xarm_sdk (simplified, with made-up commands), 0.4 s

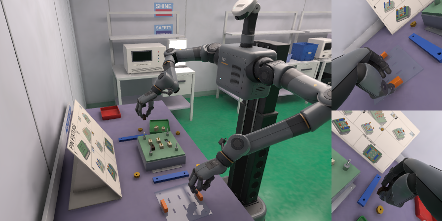R 583 -97 984, 13 -1 -99, 99 3 13, 11, tips 17 33 123, 25 61 124, 6 60 125, -14 43 56. L 514 410 902, 13 -1 -99, -99 6 -13, 24, tips 17 -27 124, 25 -67 124, 6 -67 124, -13 -41 66. Camera 862 953 1521, -32 -84 -43, -93 36 0
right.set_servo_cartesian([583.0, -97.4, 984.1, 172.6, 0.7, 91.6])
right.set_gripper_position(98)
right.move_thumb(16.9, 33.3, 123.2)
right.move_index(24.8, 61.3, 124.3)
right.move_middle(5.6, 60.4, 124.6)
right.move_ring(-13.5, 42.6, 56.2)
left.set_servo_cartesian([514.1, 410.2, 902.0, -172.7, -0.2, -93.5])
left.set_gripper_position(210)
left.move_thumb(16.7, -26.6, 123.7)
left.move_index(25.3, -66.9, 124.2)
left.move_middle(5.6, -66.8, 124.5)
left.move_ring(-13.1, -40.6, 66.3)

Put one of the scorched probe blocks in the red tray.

right.set_servo_cartesian([606.8, -156.6, 983.7, 172.6, 0.7, 93.5])
right.set_gripper_position(0)
right.move_thumb(18.6, 47.6, 118.4)
right.move_index(23.8, 54.4, 122.3)
right.move_middle(5.6, 53.1, 121.6)
right.move_ring(-13.4, 42.2, 56.5)
left.set_servo_cartesian([513.9, 410.4, 902.0, -172.7, -0.2, -93.5])
left.set_gripper_position(211)
left.move_thumb(16.6, -26.9, 123.6)
left.move_index(25.2, -67.3, 124.2)
left.move_middle(5.6, -66.7, 124.5)
left.move_ring(-13.4, -40.7, 65.8)
